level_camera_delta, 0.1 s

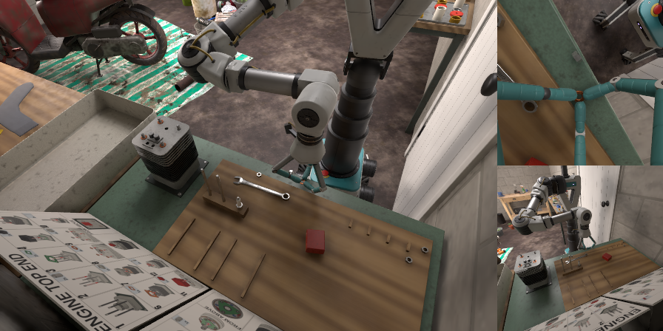R 109 668 448, 0 100 0, 100 0 1, 10, tips 0 -12 166, 10 6 166, -10 6 167. Base. Camera 662, -6 78 62, 100 7 0

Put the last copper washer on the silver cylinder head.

R496497500500500500490t500504498i495497497m506497497 B500500500
